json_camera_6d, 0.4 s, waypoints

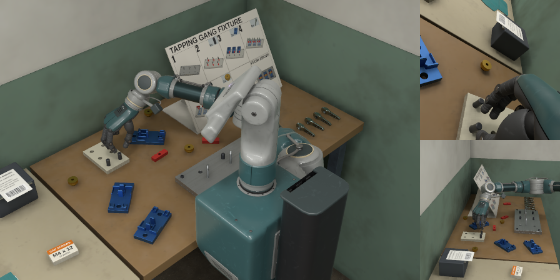R -277 18 1734, -6 79 60, -88 24 -41, 22, tips 15 28 124, 24 65 125, 6 66 125, -10 40 66, -21 39 59. Base. Camera 1159, 0 -78 -62
{"arm": {"position": [-0.277, 0.018, 1.734], "rotation": [0.474, 0.556, -0.683, -0.879, 0.245, -0.410], "gripper": 0.022, "thumb": [0.015, 0.028, 0.124], "index": [0.024, 0.065, 0.125], "middle": [0.006, 0.066, 0.125], "ring": [-0.010, 0.040, 0.066], "little": [-0.021, 0.039, 0.059]}, "base": [0.000, 0.000, 0.000]}

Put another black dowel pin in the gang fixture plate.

{"arm": {"position": [-0.277, 0.025, 1.740], "rotation": [0.474, 0.556, -0.683, -0.879, 0.245, -0.410], "gripper": 0.023, "thumb": [0.015, 0.028, 0.124], "index": [0.024, 0.065, 0.125], "middle": [0.006, 0.066, 0.125], "ring": [-0.010, 0.040, 0.066], "little": [-0.021, 0.040, 0.059]}, "base": [0.000, 0.000, 0.000]}
